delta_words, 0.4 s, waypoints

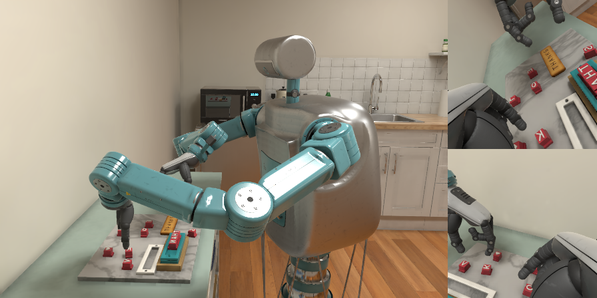R -139 361 941, -2 82 -57, -100 0 3, 29, tips 15 16 124, 15 77 125, 6 43 74. L -233 412 808, 1 100 1, 25 1 -97, 29, tips 15 -16 124, 15 -77 125, 7 -43 74. Base. Camera 490, 0 23 97, 100 -1 0

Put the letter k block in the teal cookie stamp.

R right 0t500500500i500499500m500500500 L left 2 down 7 away 7 cw 1 close 1t500499500i500501500m500500500 B500500500
